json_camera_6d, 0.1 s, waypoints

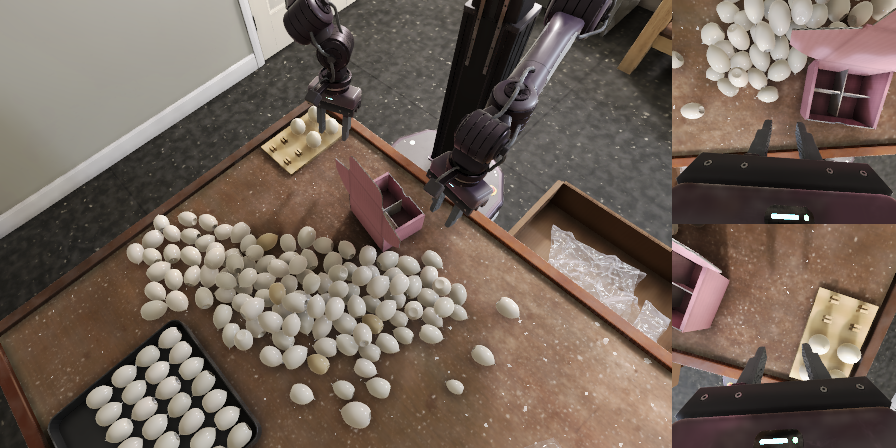R -6 -223 951, -2 60 80, -90 -35 24, 50. L 215 -21 792, -6 55 83, -57 -70 43, 34. Base. Camera 1590, -7 -47 -88
{"right": {"position": [-0.006, -0.223, 0.951], "rotation": [-0.427, 0.715, -0.553, -0.904, -0.353, 0.242], "gripper": 0.050}, "left": {"position": [0.215, -0.021, 0.792], "rotation": [-0.820, 0.446, -0.357, -0.568, -0.704, 0.426], "gripper": 0.034}, "base": [0.000, 0.000, 0.000]}

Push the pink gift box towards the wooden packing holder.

{"right": {"position": [-0.042, -0.241, 0.976], "rotation": [-0.628, 0.576, -0.523, -0.773, -0.538, 0.336], "gripper": 0.050}, "left": {"position": [0.173, -0.027, 0.812], "rotation": [-0.823, 0.437, -0.362, -0.563, -0.709, 0.425], "gripper": 0.034}, "base": [0.000, 0.000, 0.000]}
